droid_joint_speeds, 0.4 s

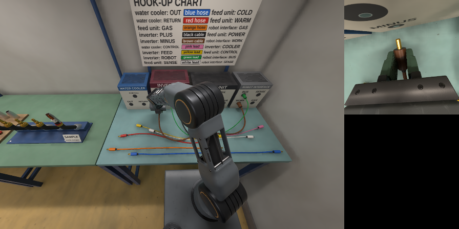R joints -30 30 99 -22 32 48, 542 234 63, 39 -1 -92, -2 -100 0, 22. Torso joints 405. Base. Camera 17 164 628, 65 -2 -76, -3 -100 0

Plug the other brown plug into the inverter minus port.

[0.05, 0.10, -0.16, 0.06, 0.04, -0.11, 1.00, 0.000, 0.000, 0.000, 0.000]
